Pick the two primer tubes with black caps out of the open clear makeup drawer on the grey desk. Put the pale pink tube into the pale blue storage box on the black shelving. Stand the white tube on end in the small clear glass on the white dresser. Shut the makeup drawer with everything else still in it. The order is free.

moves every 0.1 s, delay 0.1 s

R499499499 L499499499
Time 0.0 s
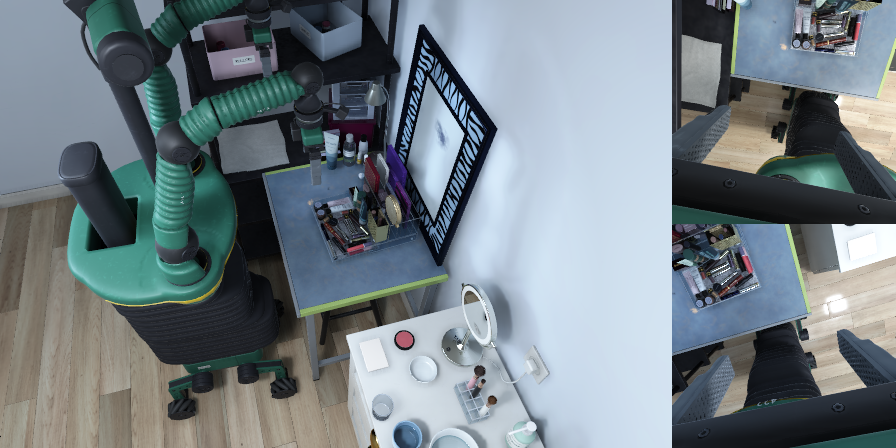C553 R483727474500600500521500402110e413678445 L447714559500600500521500402110e380675530

B502505500
B507515500
L499499502 B511526500
B512528500
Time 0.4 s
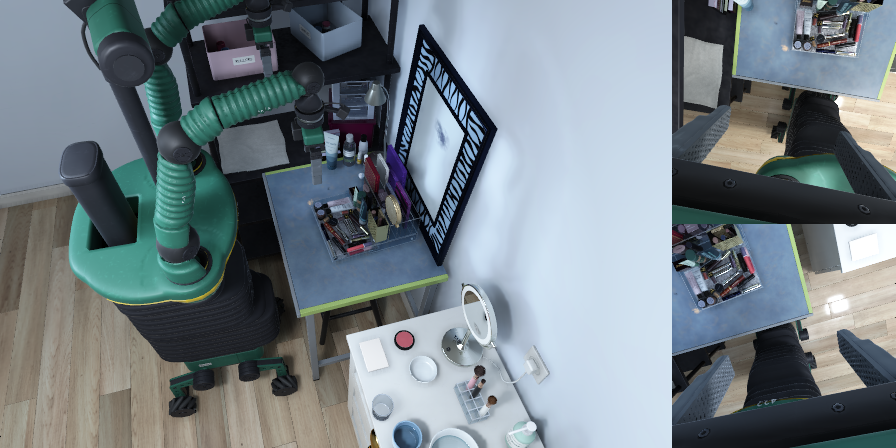C553 R484727476500600501521501402110e414678448 L448713561500600501521501402110e381675533

B509520500
hold
hold
hold
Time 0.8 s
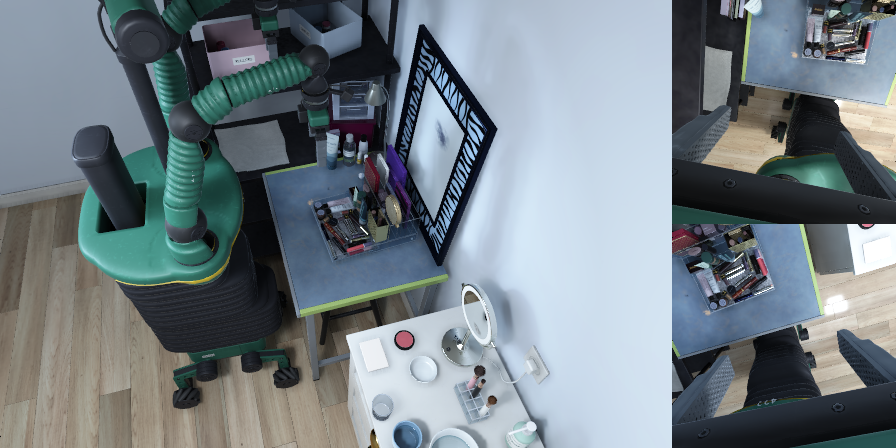C553 R486727491500600498521498402110e415678457 L449715576500600498521499402110e383675542

hold
hold
hold
hold
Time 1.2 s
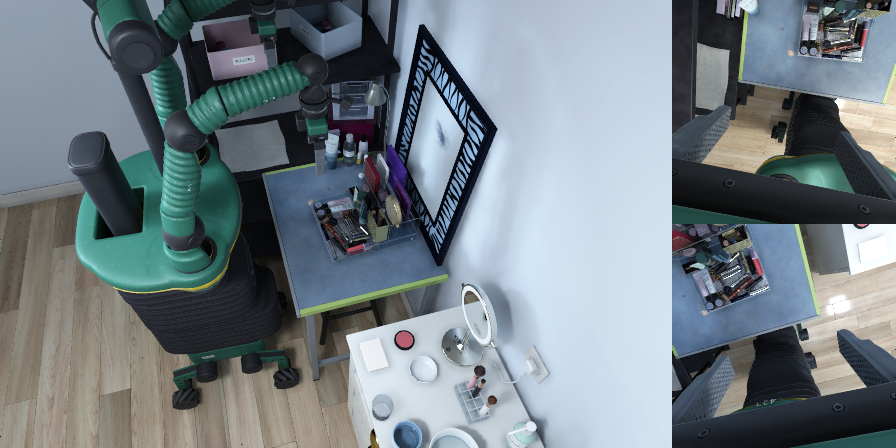C553 R486727484500600501520501402110e415678456 L449713568500600501520501402110e383675541

R497498506
hold
hold
hold
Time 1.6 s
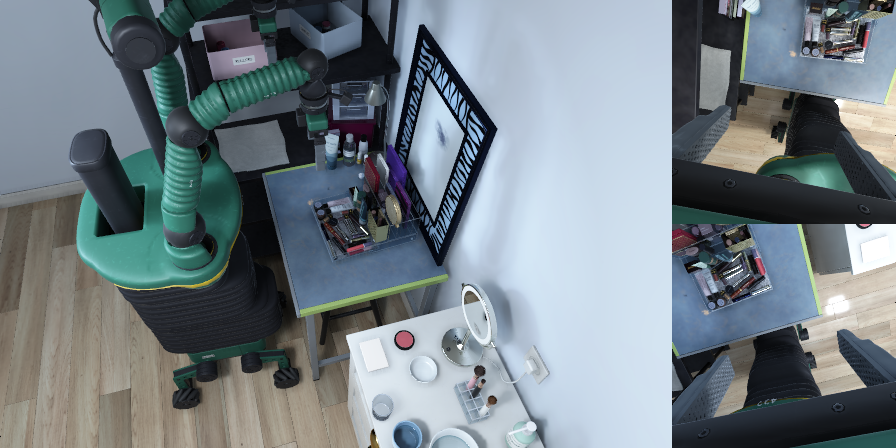C553 R485727487500600500521500402110e415678457 L449714572500600500521500402110e383675542

R500504497e501505501 L500503497e501505500
R500512498e501513501 L500511498e501512500
R499519500e501519500 L499519500e500519500
R499523500e500521500 L499523500e499521500
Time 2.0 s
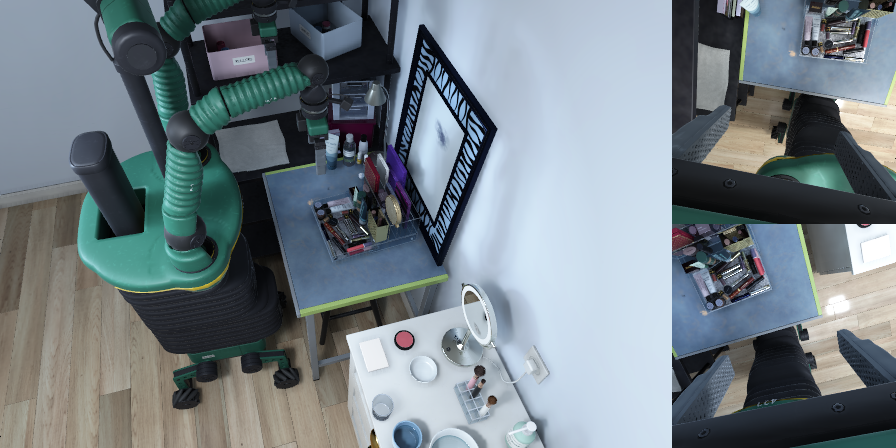C553 R485731486500600500521500402110e415680457 L449717571500600500521500402110e383677542

R499524499e499521500 L499524500e499521500
R498522499e500521500 L499522499e500521500
R498515499e501522501 L498516499e502521501
R499507499e502516502 Le503516501
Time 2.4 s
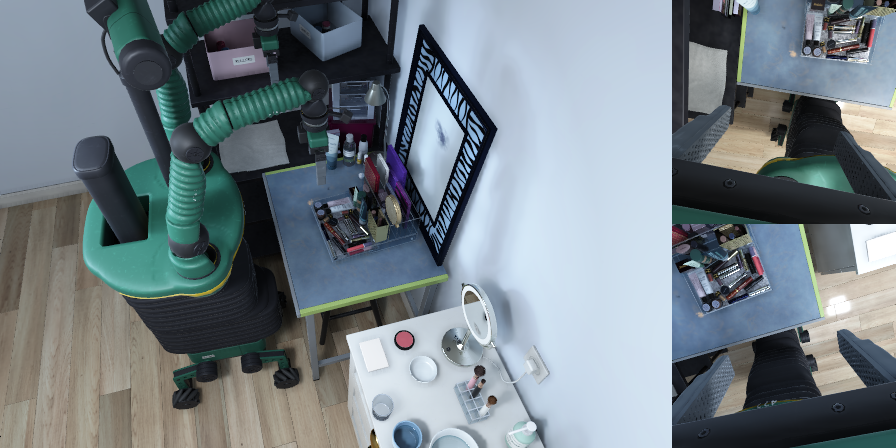C553 R485741486500600500521500402110e415689456 L449728571500600500521500402110e382686542

L499500499
hold
hold
hold
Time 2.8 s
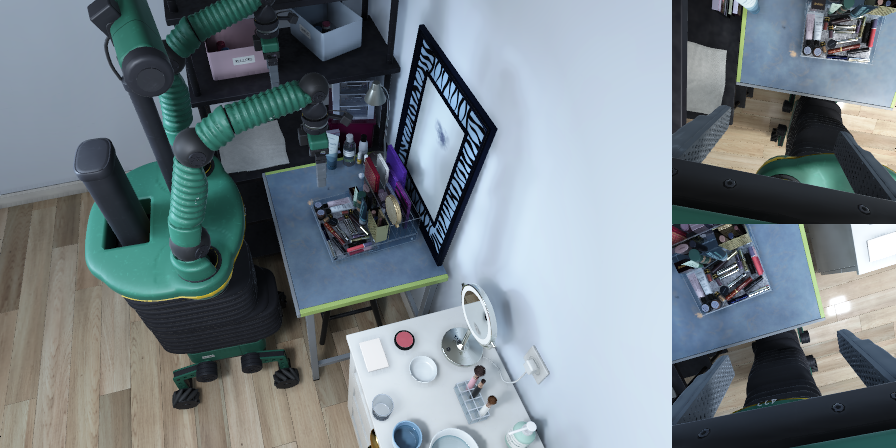C553 R485742486500600500521500402110e415693457 L449729571500600500521500402110e383690542

R498506504500499499497 L501506502500499499495
R499514510500499499489 L503515505500499499485
R499524517501499498500 L506523510501499498500
R499534523501498498492 L508529513501498498490
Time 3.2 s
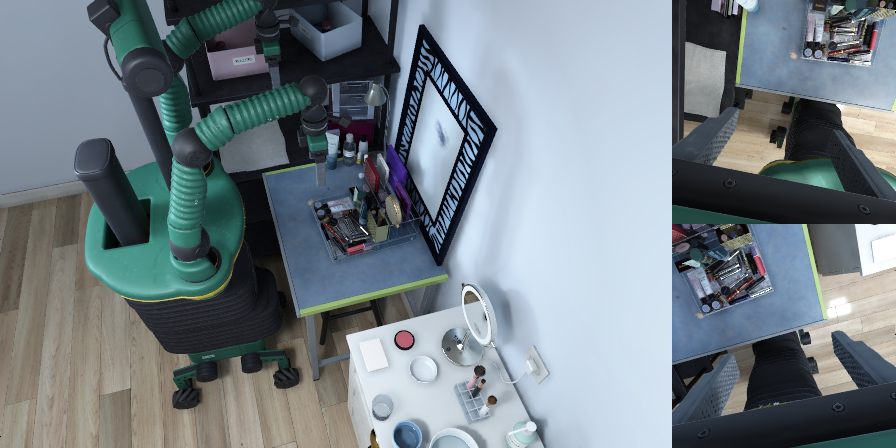C553 R485745488501600500521500402099e415693457 L450732572500600500522500402095e383690542

R498540527501497497500 L508532513501498498500
R499542529501497497492 L509532513501498497490
R499542529501498496500 L509531513501498497500
R498539528501498497500 L508529512501498497500
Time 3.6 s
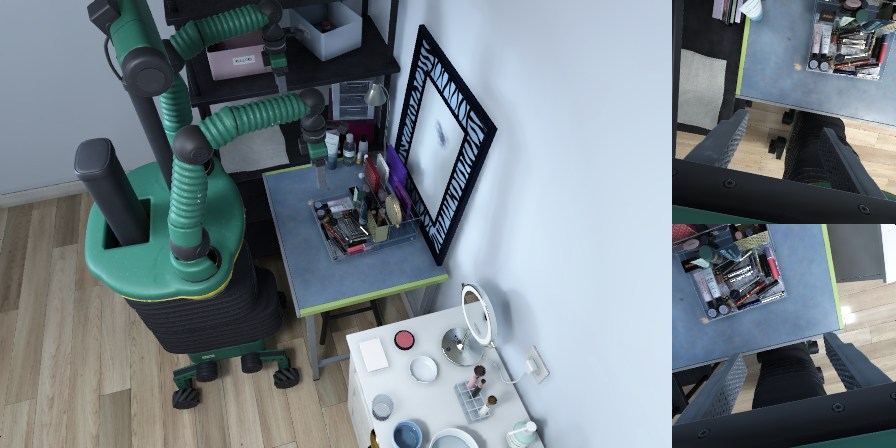C553 R485764501504600501525500403083e415693460 L454747579504600501524500403075e383690542

R499524517502498498500 L504518508
R499508506e503500499
R499500499501500499492e503499494 L499499498501500499490
R498511506501500498500 L502507501
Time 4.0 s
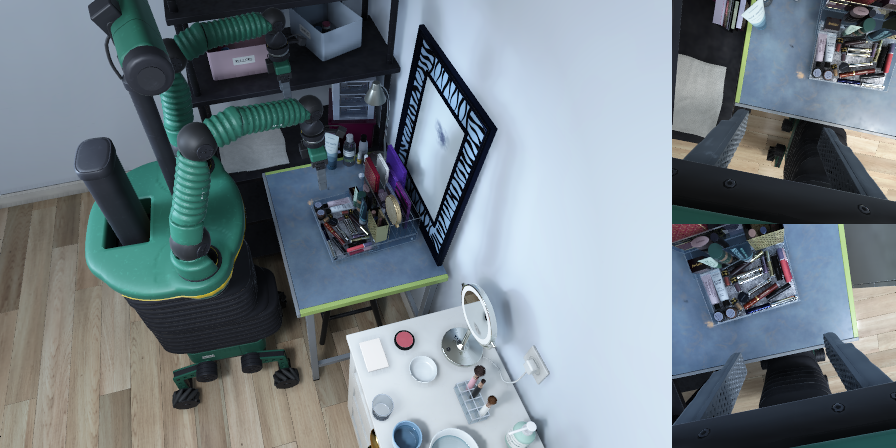C553 R485773507506600502527500404083e416694463 L456754582505600501526500403075e384690543

R499528518501498498500 L506520507501499498500
R500528519500498498500 L506520509
R500513510500499499500e507502501 L503510505500499499500
Re507500492
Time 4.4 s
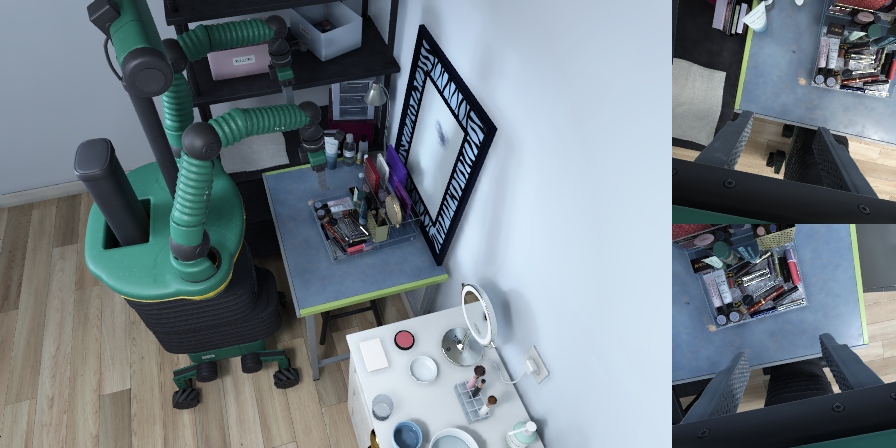C553 R485782513509600502529500404075e418696465 L459761585507600502527500404065e385690544

L497497497
R498503501501500499491e506501496 L499501498500500499490
R499520513501499498500e512505504 L504514505501499499500
R500536524501498498487e516509513 L508527511501498498480
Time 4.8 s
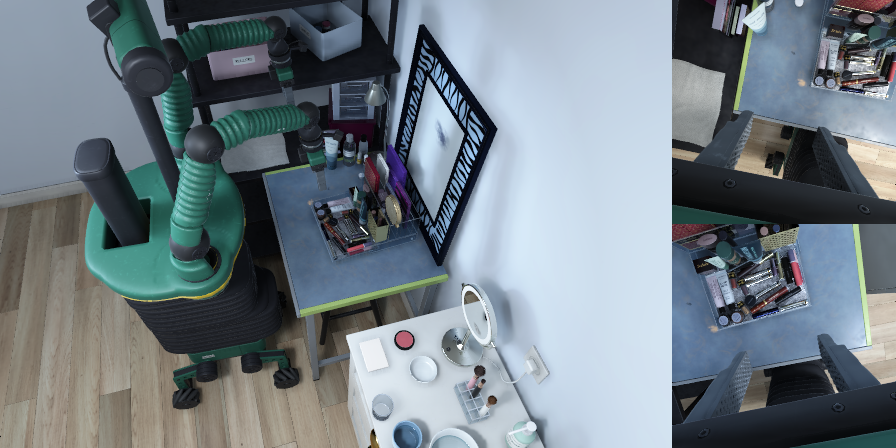C553 R485783514509600503529500404071e420696463 L458761585508600502527500404065e385690544

R500543530501497497500e519513517 L510533514501498498500
R500544531501497497491e521515517 L509532515501498497491
R499544529502498497500e521517518 L508531514501498497500
R498543528502498496494e522519518 L507528511501498497495
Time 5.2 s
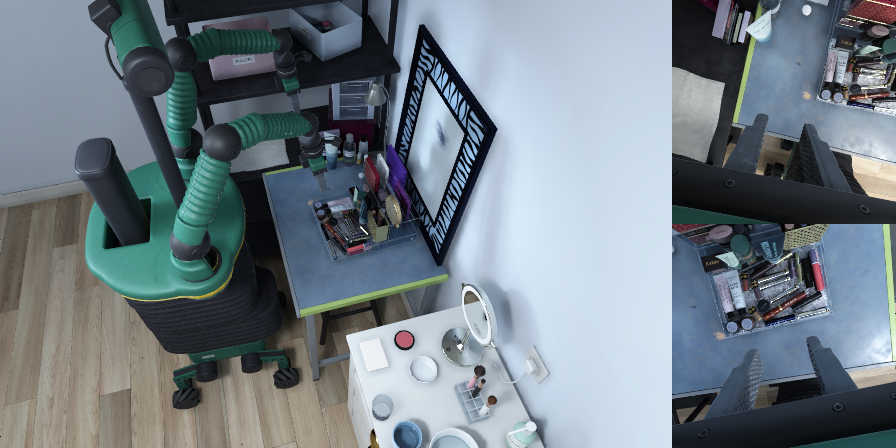C553 R485800525512599504532500405049e428701469 L462775590510599504530500405036e390691547

R498544526502498496500e521522519 L506522508
R500545525502498496495e522525519 L503514505
R500546524502499496500e521527521 L501505502
R500546523502499496496e520529521 L500500499500499499500
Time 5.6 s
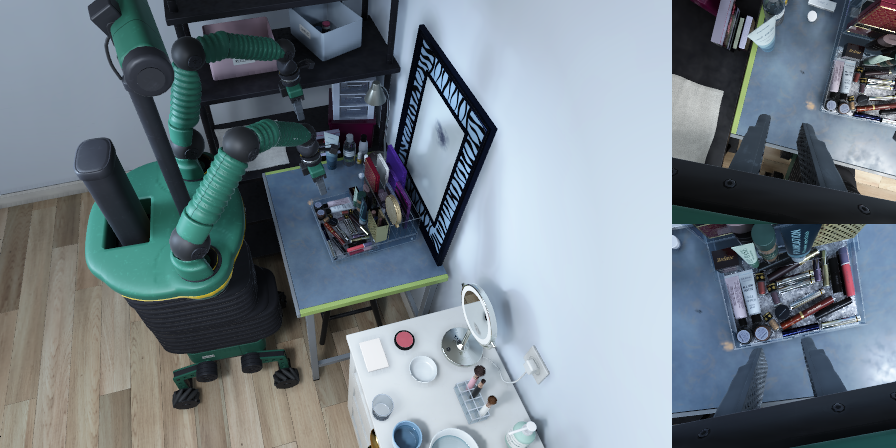C553 R485822539517598506535500406038e438710477 L465785595512599504531500405031e395693550

R500547522502499495500e519532520 L499498498
R500546521502500495496e518535519
R501544520502500496500e517536517
R501538517502500496500e515534514
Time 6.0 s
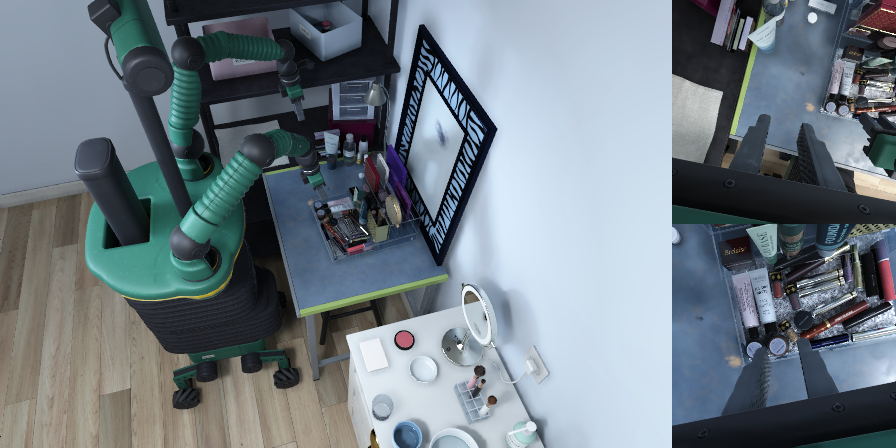C553 R485842548522597508535499406030e446724486 L465785595513599504532500405031e395692550

R500527512502500497500e510526509
R500516507
R500506503
hold
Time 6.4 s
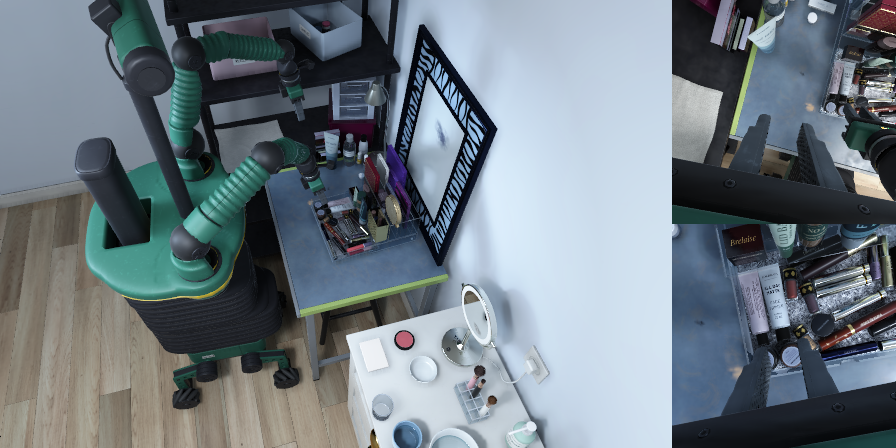C553 R486853553525596509535500406030e450735490 L465785595513599504532500405031e395693550

hold
hold
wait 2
R499498498 L498497498
hold
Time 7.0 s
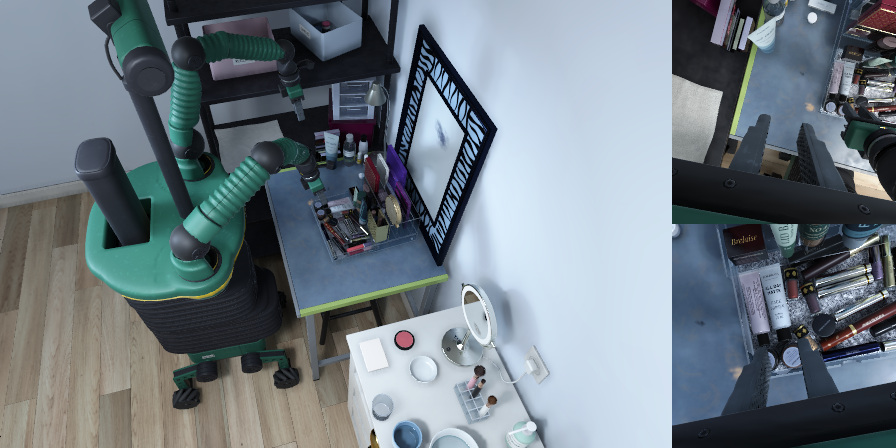C553 R486853553525596509535500406030e450735491 L465785595513599504532500405031e395693550

R499497498
hold
hold
R499499499
Re505503497
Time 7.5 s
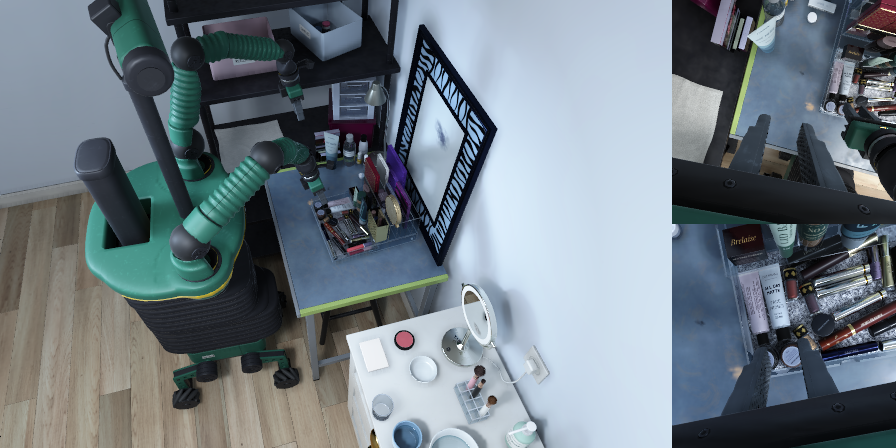C553 R486852553525596509535500406030e450735490 L465785595513599504532500405031e394692549

Re512507491
R499499499e517511487
Re518514486
Re517515486
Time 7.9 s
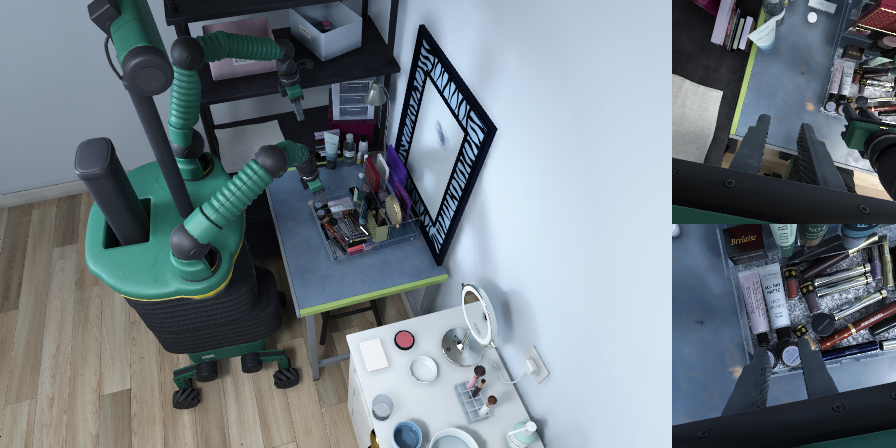C553 R485853553525596509535500406030e454737487 L465785595513599504532500405031e395692549

R503502500501499497500e511512492
R507506501503499494500e503507500
R513512503504499490500
R517518504505499487500
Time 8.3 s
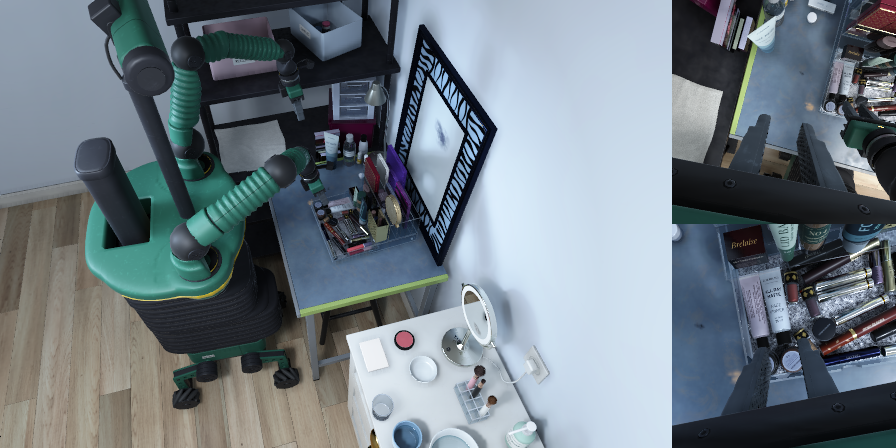C553 R487854553529595511536500407030e459741484 L465785595513599504532500405031e395692549

R517519504505499488500
R514518504504499490500
R511517502503500493500
R506516501502500496500 L499498498
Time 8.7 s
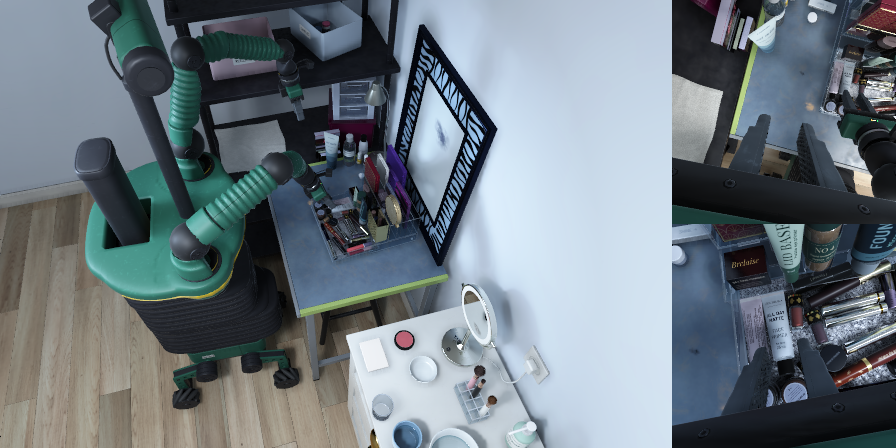C553 R494862555544588517537500407030e456745490 L465785595513599504532500405031e394692549

R503513500
R501511500
R501509499
R500506499
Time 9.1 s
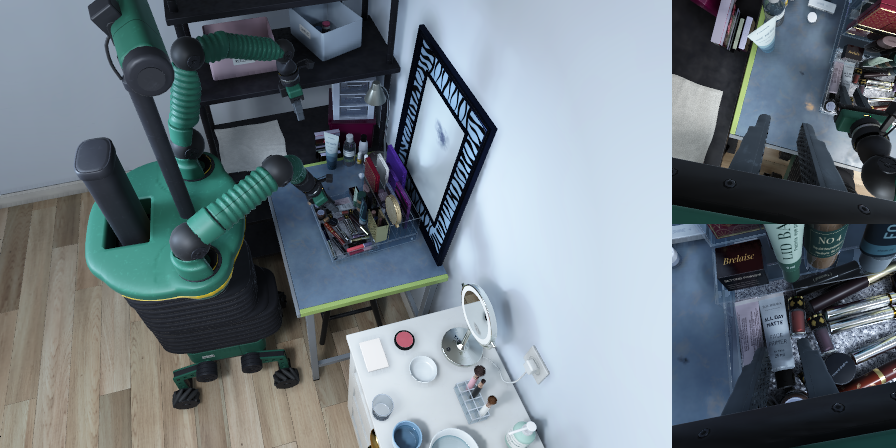C553 R496869556547587518537500407030e455751493 L465785595513599504532500405031e394692549

R500503498
R500500496
R500499495
R500499496
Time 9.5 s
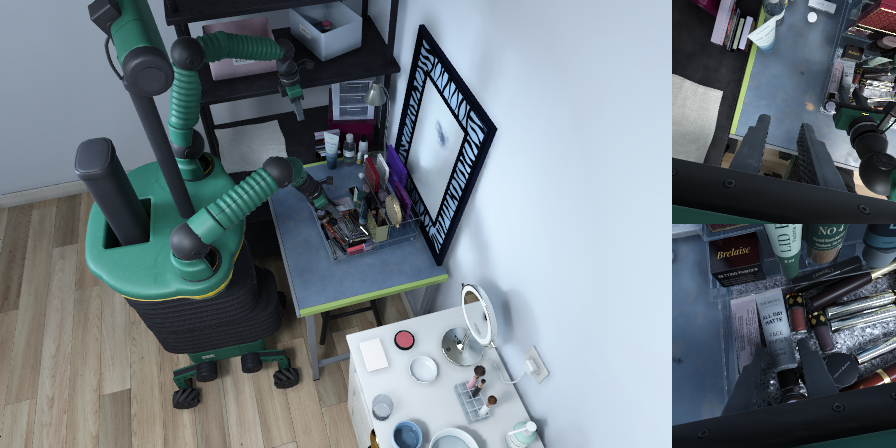C553 R497871556547587518537500407030e455752493 L465785595513599504532500405031e394692549

R500501498
R500503500
R499504501
R498505500
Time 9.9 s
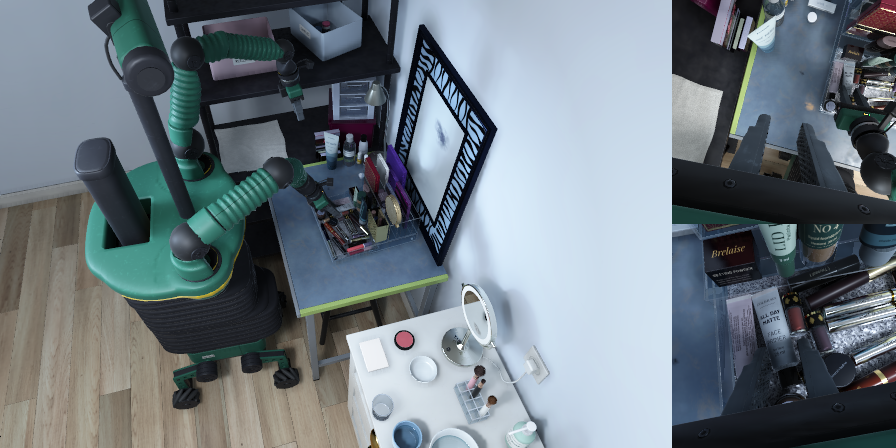C553 R497872555547587518537500407030e456753493 L465785594513599504532500405031e394692549

hold
hold
hold
R500499499500499500494
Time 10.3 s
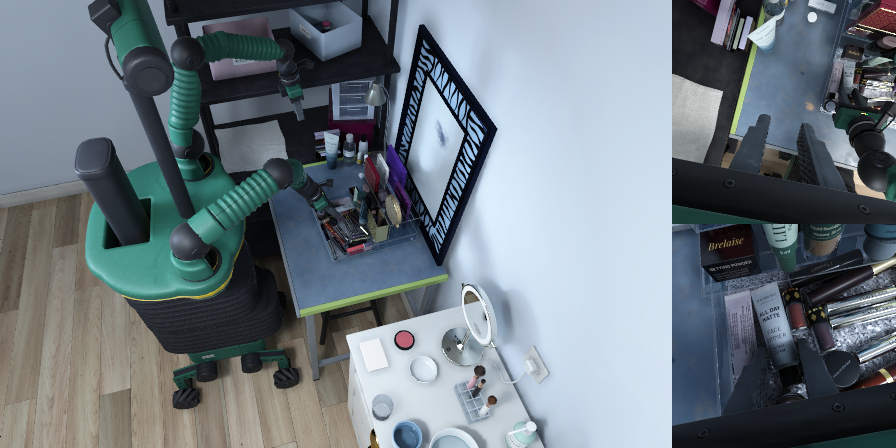C553 R497874555547587518537500407030e455754494 L465785595513599504532500405031e394692549

hold
R499499499500500500494
hold
R499499499500500500494
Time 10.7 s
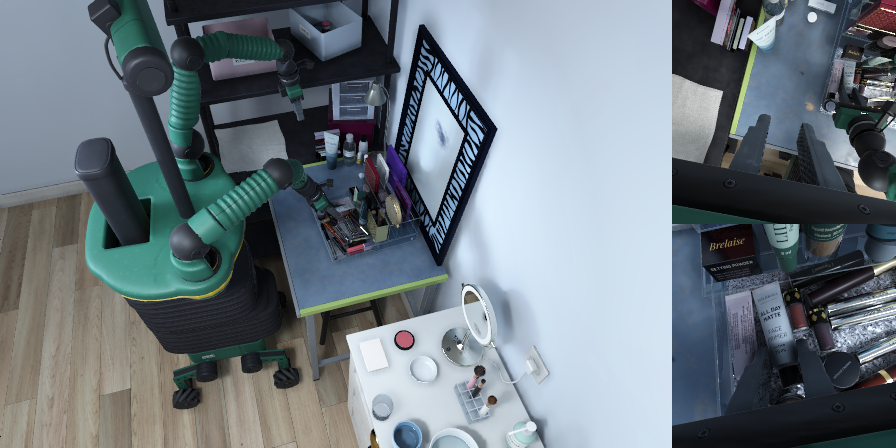C553 R497874555546587518537500407027e456754494 L465785594513599504532500405031e394692549

hold
hold
R500495499499500504500
R501490499497501508500
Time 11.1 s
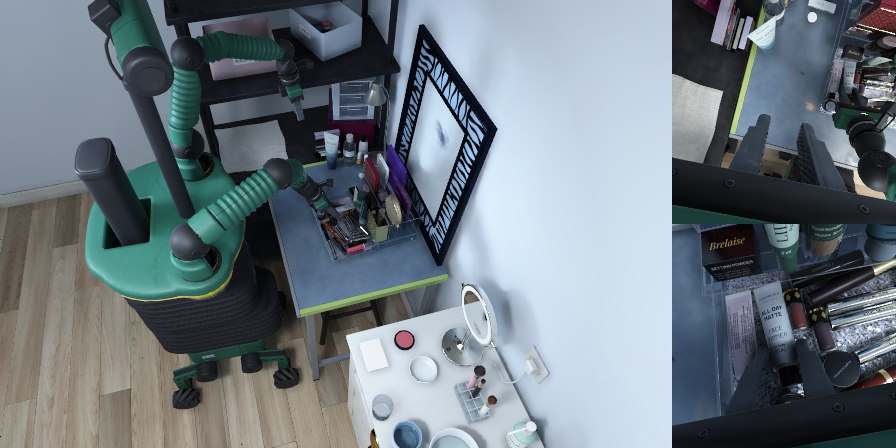C553 R497874555546587518537500407027e455754494 L465785595513599504532500405031e394692549

R501485499496501513500
R497481498495500516500
R488476496496499516500
R481472494496500514500
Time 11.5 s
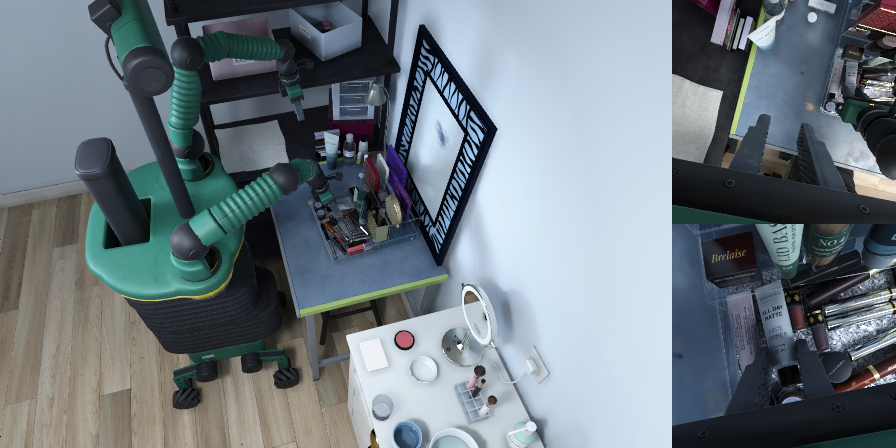C553 R496868555529595512537501407027e460754488 L465785595513599504532500405031e394692549

R483462494496500512500e507489485
R488452494496500510500e505485485
R492447490496498510500
R494447484494496509500
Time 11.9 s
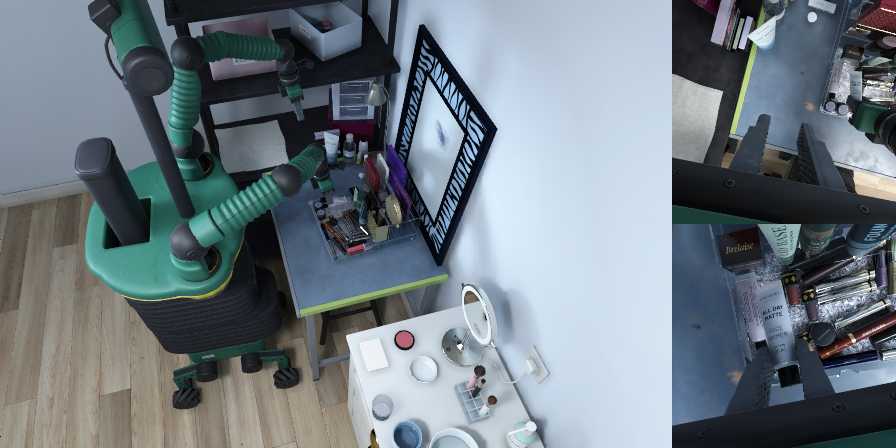C553 R490851553513599507537502407027e463748481 L465785595513599504532500405031e394692549

R497454471492492508500
R499463459490489506500
R501472450489486505500e504485478
R502478445488484503500e504487477
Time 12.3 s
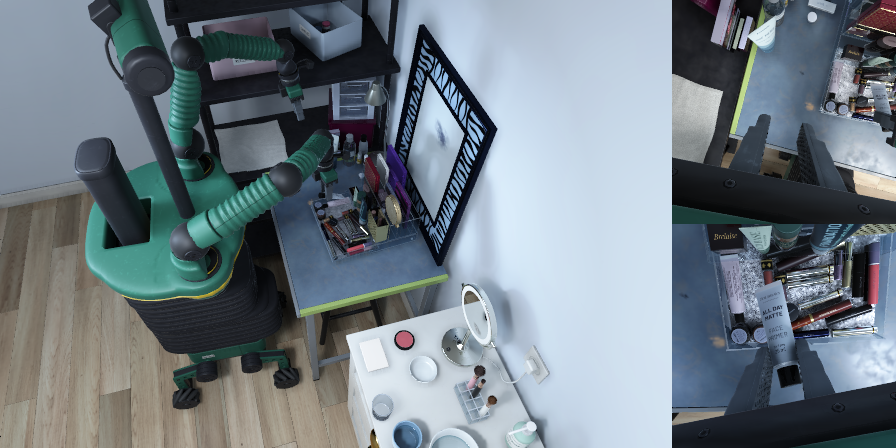C553 R489834540503600497549496413027e463739474 L465785595513599504532500405031e394692549

R503482444488484503500
R503482444488484503500
R503482444487484502500
R503482444487484502500e497485479
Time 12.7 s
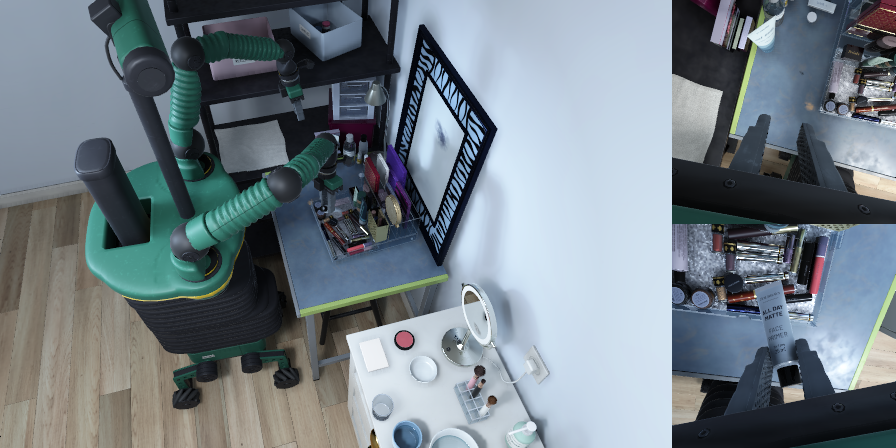C553 R491827518501598482568486428027e464732463 L465785594513599504532500405031e394692549

R504482444488484502500e497486478
R505483444488484502500e495486478 L500499498
R504486444488484502500e494486479 L501504494
R504487445488484503500e493487480 L503511489501500499500
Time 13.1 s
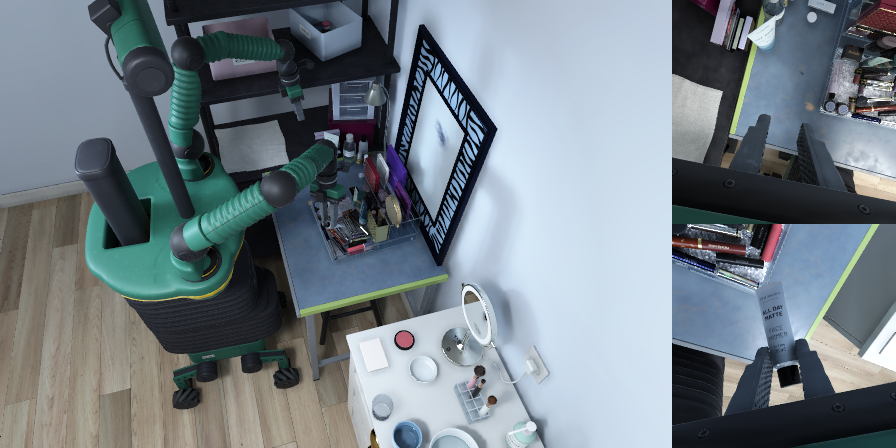C553 R493820495505594467584478450027e462725453 L465785594513599504532500405031e395692549

R504489445488484503500e492487480 L506520482501500498500
R505490444488484502500e491487480 L509526477501500498500
R505492445488484502500e490487481 L511529475501499498500
R505494445488484502500e489489482 L511530473501499498500
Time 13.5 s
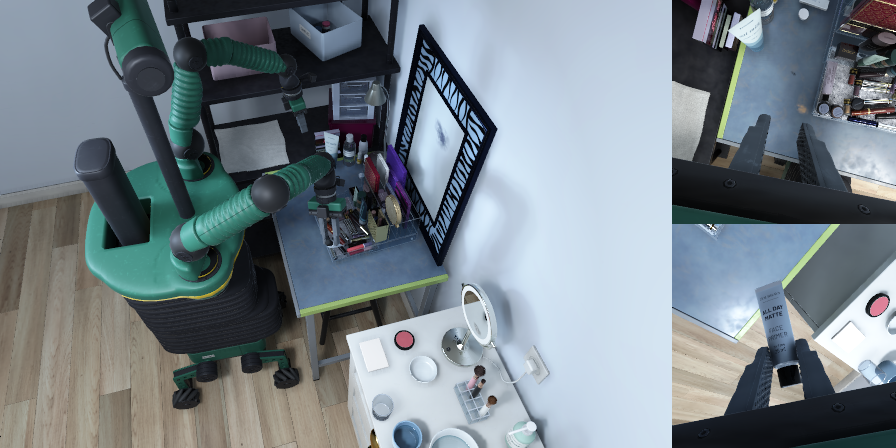C553 R495816473511588454594475475027e458718444 L469795587515599505533500405031e396693549

R505496446488483502500e489490482 L510531473501499498500
R504497447489483502500e489490482 L510530474501499498500
R504498447489484502500e489491483 L510531475500500497500
R505500447489484502500e489492484 L510532477500500497500
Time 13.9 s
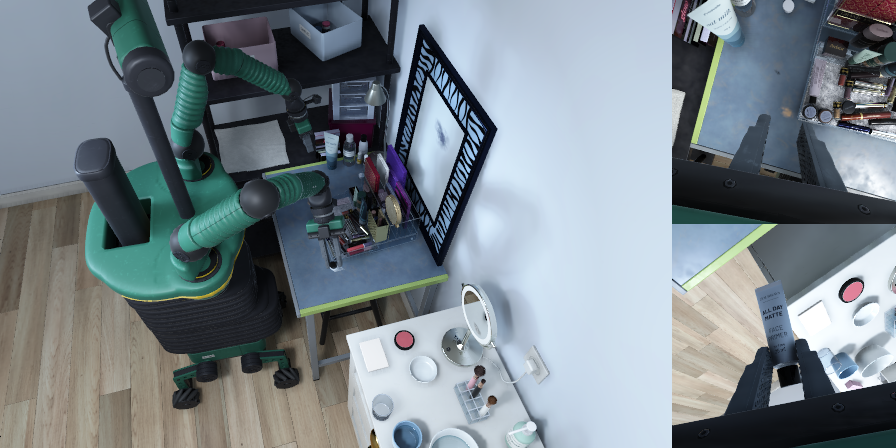C553 R497815450520580444597477502027e453713435 L474809576517598507534501406031e402694548

R505502448489484502500e490494485 L509534479501499497500
R505503449489484502500e491495485 L509535481
R504504449489484502500e491497485 L509537483501500497500
R504504449489484502500e492498484 L508537486501500497500
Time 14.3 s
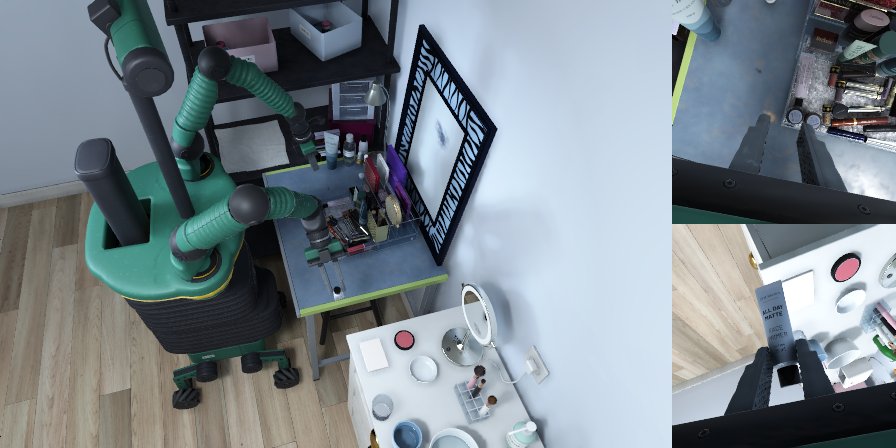C553 R500817428532572438594483528027e448710428 L478824567520598508535501406031e412698548

R504503449489484502500e492499484 L507538488501500497500
R505503450489484502500e493500483 L507538490501500497500
R505504452489484502500e494502481 L506538491501500497500
R504504455490485502500e495504480 L506536492500500497500
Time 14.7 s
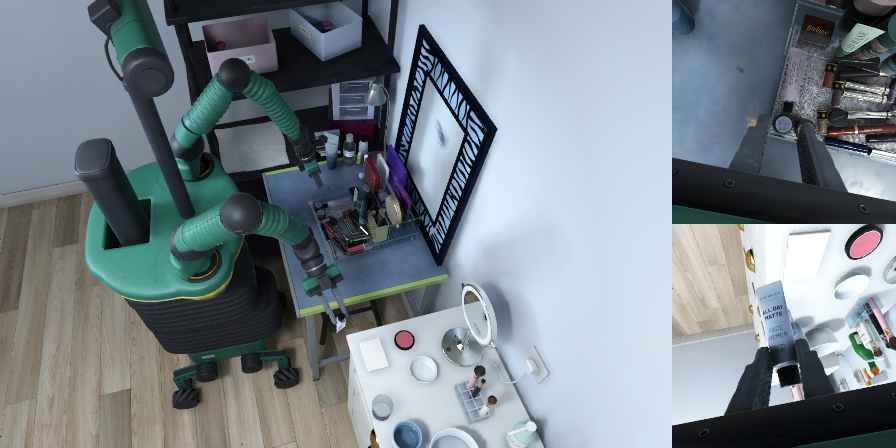C553 R502819407544563436585493552027e445709421 L482841562523597509535501406031e425707546

R503502466493489501500 L504527495500500497500
R501501478495492500500 L503517497
R500499490 L501507499
R499498497
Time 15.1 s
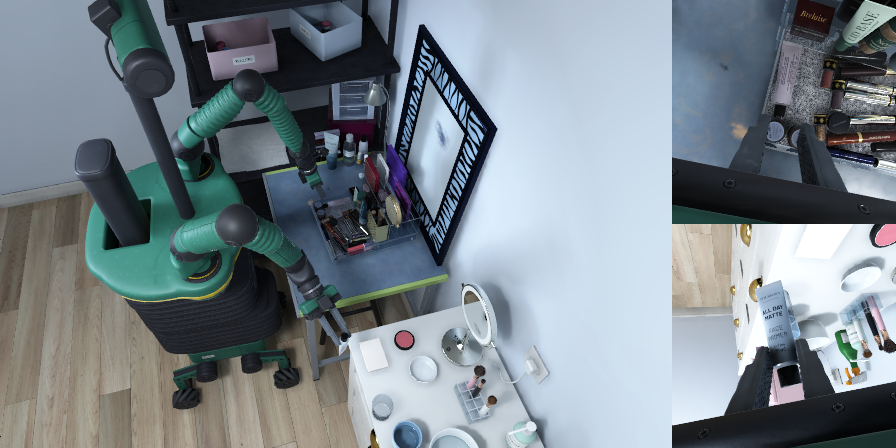C553 R504821394552558438577500564027e443711415 L484852560526596510535500406031e434715545

hold
L498499501
hold
hold
R499498502 L499499502
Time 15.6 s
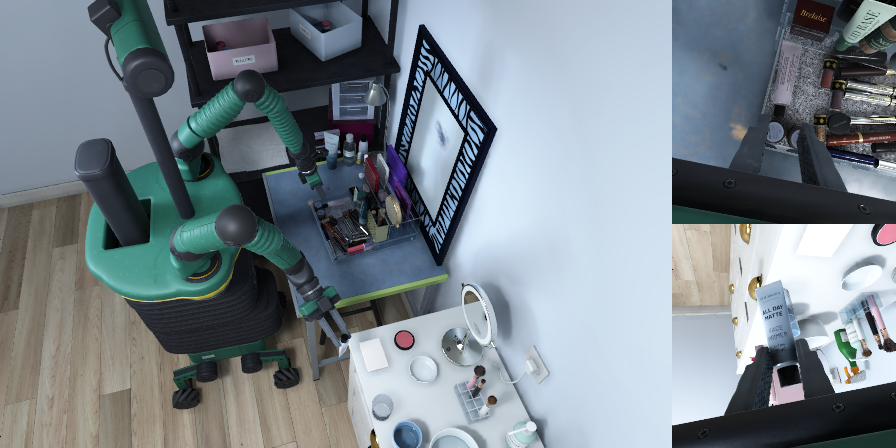C553 R504821393553558438577500564027e443711414 L484852560526596510535500406031e435715545

L499499503
R499497502
hold
hold
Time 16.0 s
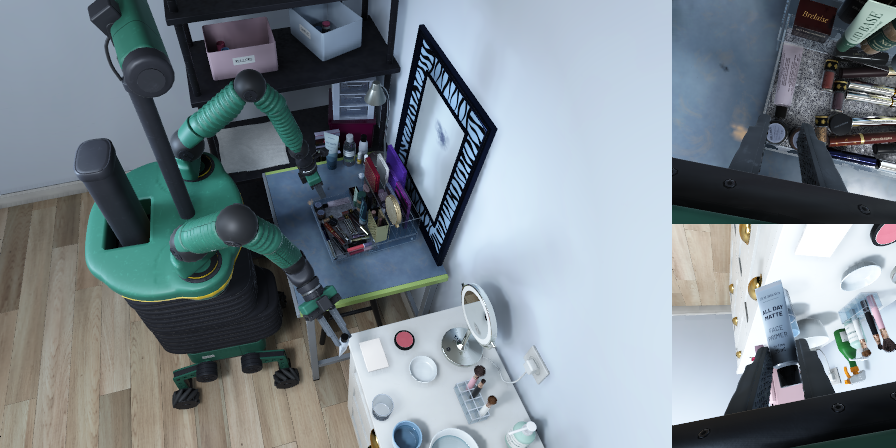C553 R504821394553558438577500564027e443711414 L484852560526596510535500406031e435715545

hold
R504499494 L501504501501500497500
R510499486 L504509501503501493500
R518499476 L507515501504502489500
R524499467500499499500 L508518502505502486500
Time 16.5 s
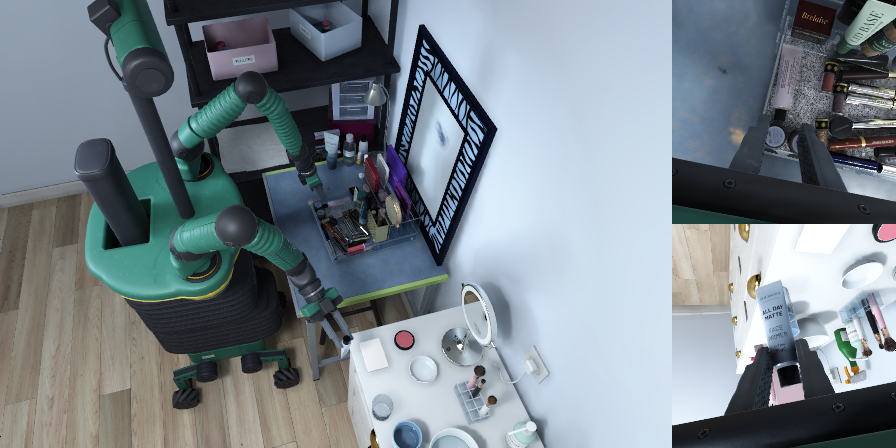C553 R505821392553558438577500564027e443711413 L484854561529595511535500406031e436717544

R529500462e501511482 L507518502504501487500
R531500459e502514481 L505517502503501490500
R531499458500500498500 L503517502
R531499460 L502517501501500498500
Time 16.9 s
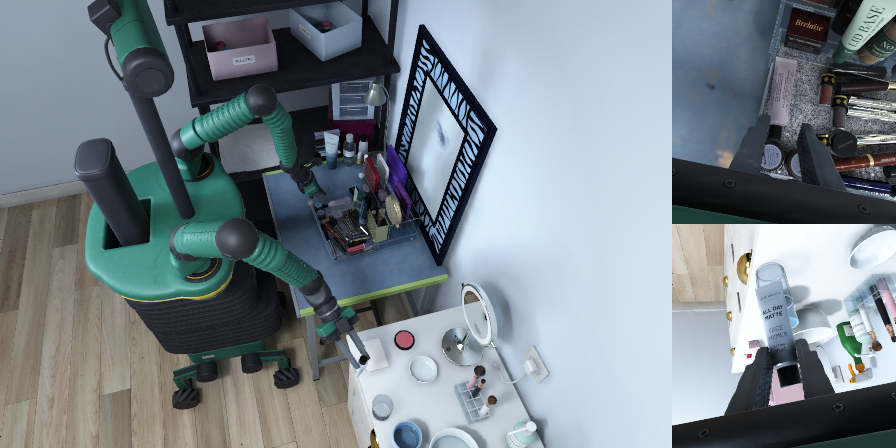C553 R518822376553557438576499564026e443715407 L488863561546588515532500405031e443726541

R527502464 L501514501
R522507470500499498500 L500512501
R513515482 L500509501
R505522494 L499507501
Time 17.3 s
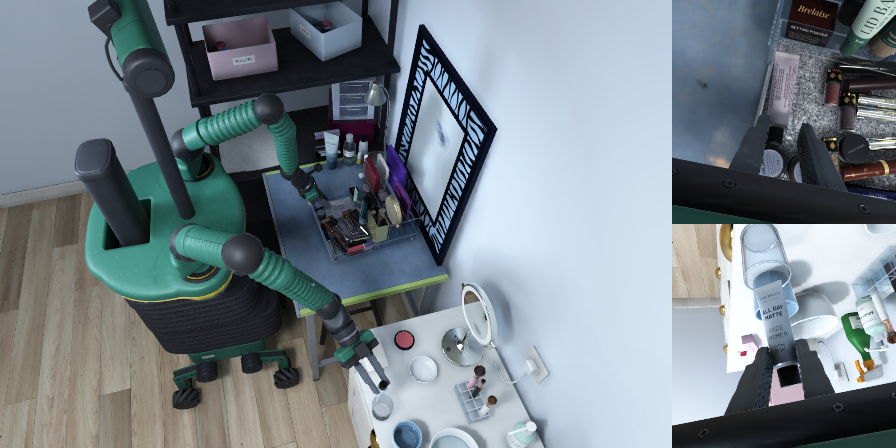C553 R531824360554557438576498565026e446722402 L489869561547587516532500405031e447733540

R500526500e510524490 L500503501
R499526501e509524490 L500501500
R499525501e509523492 L500499497
R498523501e509521495 L500499495
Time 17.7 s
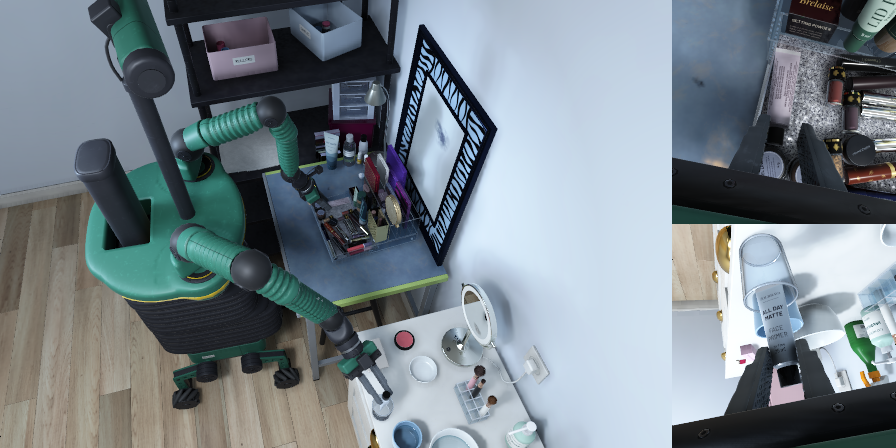C553 R532834358555556438576497565026e450732397 L489872561547587516532500405031e448735541

R498516501e506516496 L501499494
R499509501e504512497 L501499495
R499505501 L500499501500498500500
R498505501 L499499506500496499500
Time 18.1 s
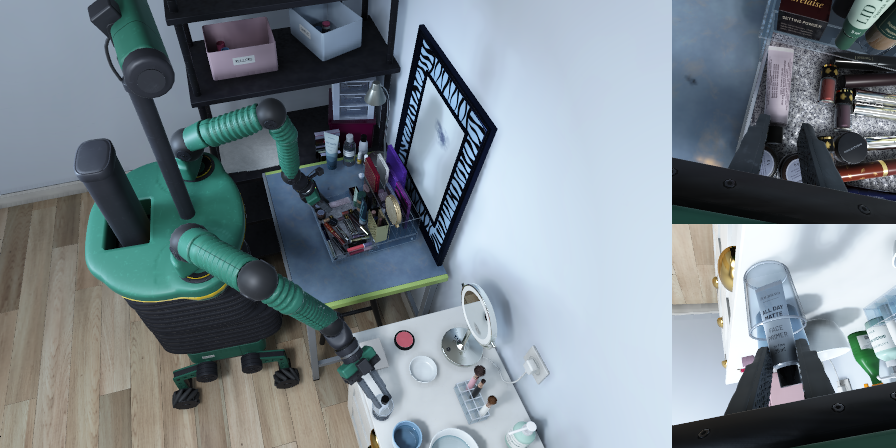C553 R532843358555556438576497565026e453739396 L490872559547587517532501405031e448735538

R499502501 L502500509500495499500
R499499501500500500518 L505500509500494500500
L509501507500495500500
R499499501 L510503504500497500500
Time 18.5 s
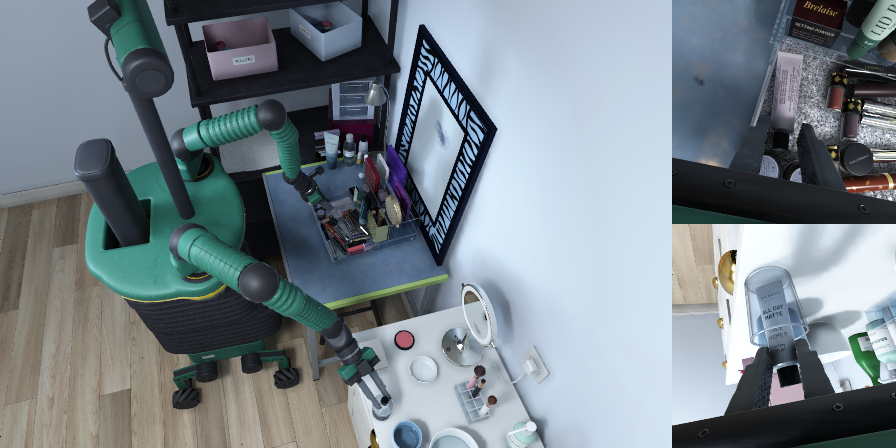C553 R532845358555556438576497565029e453740395 L491872562546586520539501408031e449736538

L507504503
L501503502500499500500
L499500501
L499499500
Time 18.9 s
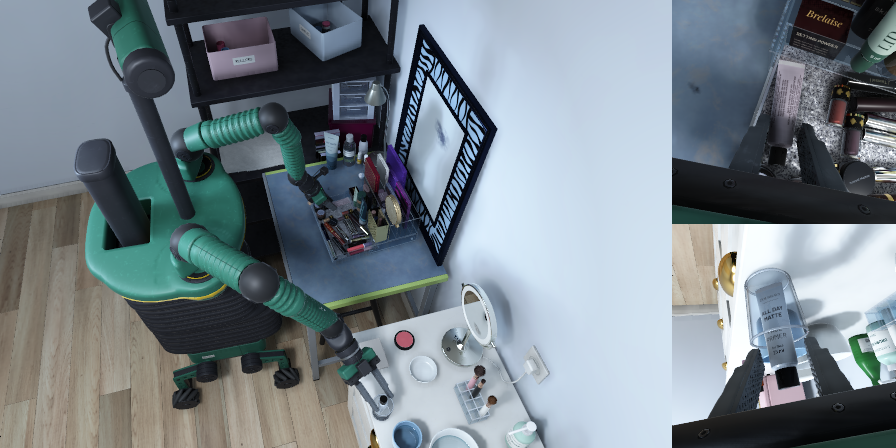C553 R532845358555556438576497565045e453740395 L494874563545587521541501409031e450739537

hold
hold
R499498501
R498497502 L499499501499500500494
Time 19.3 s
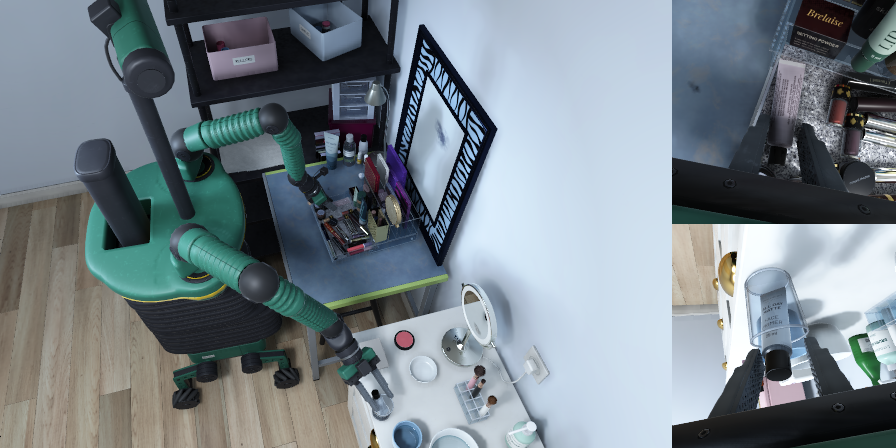C553 R532845358555556438576497565045e453740395 L494874563545587521542501409031e450739537

R494491506
R490484511 L499498501500500500494
R486478515
R483474518 L499498501500500500494
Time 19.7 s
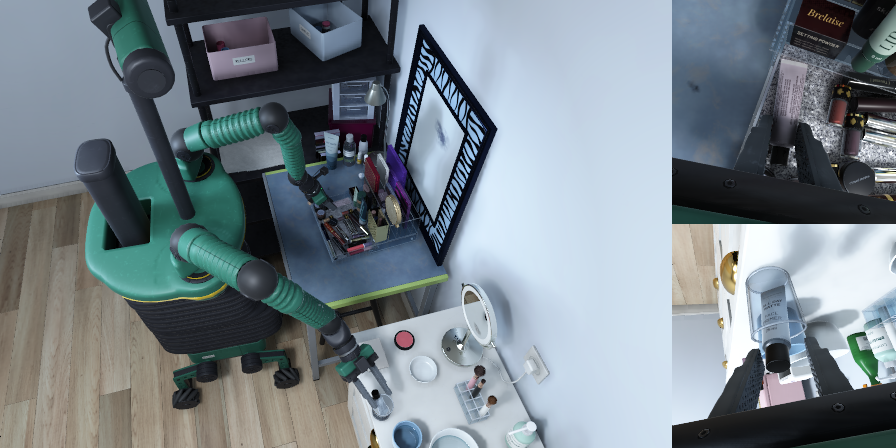C553 R530842360555556438576497565045e452737396 L494874563545587521542500409025e450739537

R481469521
R479465525500501500500e486468514 L499499500
R477464530502503500500e484466517
R476468536505505499500e484467521 L499498501
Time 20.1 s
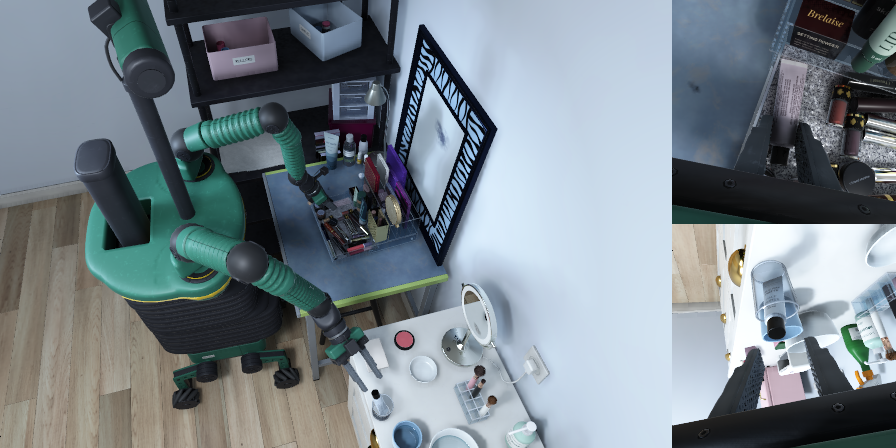C553 R523830369555556438576497565045e447724401 L494874563545587521542500409025e450739537

R478478541509509498500e489474522 L500494501498500504500
R481488544512512497500e495483520 L500490501497500509500
R484495544514514497500e499489516 L500486501496500513500
R486498543514514497500e500492514 L496482499495500516500
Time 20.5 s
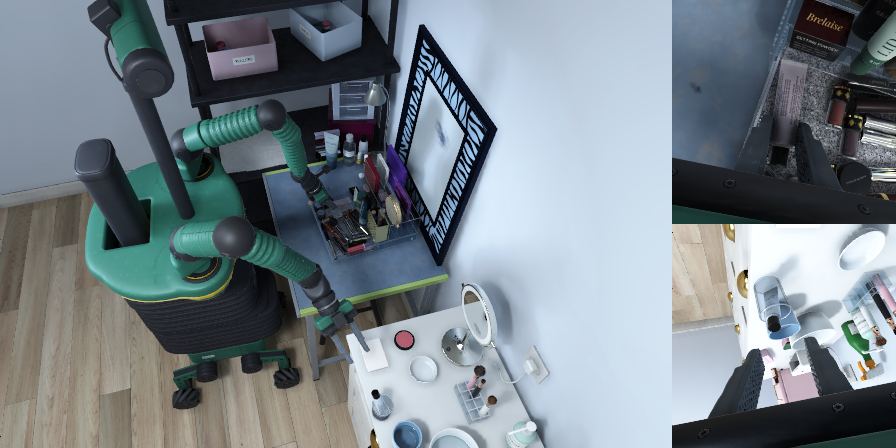C553 R514821385550562439583487555045e441713409 L494872563540590519542501409025e449736539

R486499543514514497500e501494513 L488476496495500515500
R486499543514514497500e501494512 L481471495495500513500
R485499543514514497500e501495510 L483462496496500511500
R486499543515514496500e500496509 L488454497497500511500
